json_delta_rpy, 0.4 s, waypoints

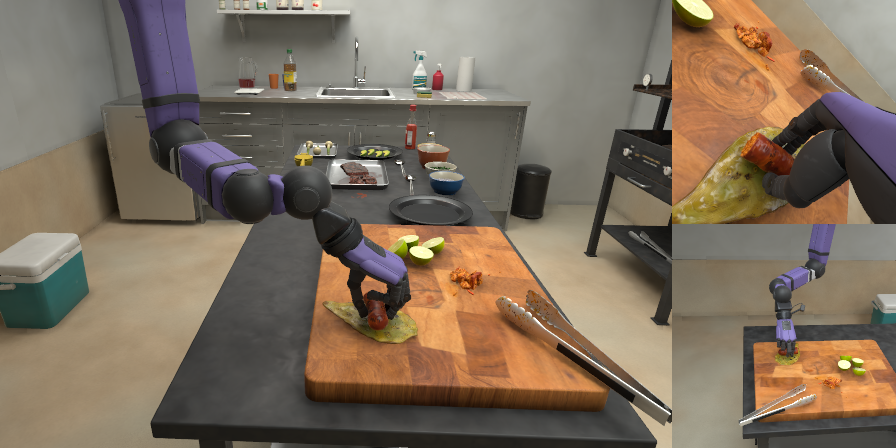R 390 -197 64, 1 0 -100, 100 9 1, 26, tips 15 23 123, 24 65 123, 7 64 124, -8 31 77, -18 32 69. Base. Camera 342 -838 482, -3 92 -39, 100 4 1

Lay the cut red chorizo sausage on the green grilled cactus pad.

{"arm": {"position": {"x": 0.3, "y": 0.0, "z": 32.2}, "rotation": {"roll": -1.2, "pitch": -1.1, "yaw": -0.2}, "grip": 0.81, "thumb": {"thumb_x": 0.0, "thumb_y": -21.2, "thumb_z": -0.9}, "index": {"index_x": 0.0, "index_y": 28.0, "index_z": -0.5}, "middle": {"middle_x": 0.0, "middle_y": 28.0, "middle_z": -0.7}, "ring": {"ring_x": -1.0, "ring_y": 0.0, "ring_z": 0.7}, "little": {"little_x": 0.1, "little_y": 0.5, "little_z": 1.0}}, "base": {"forward": 0.0, "left": 0.1, "turn_left": 0.0}}
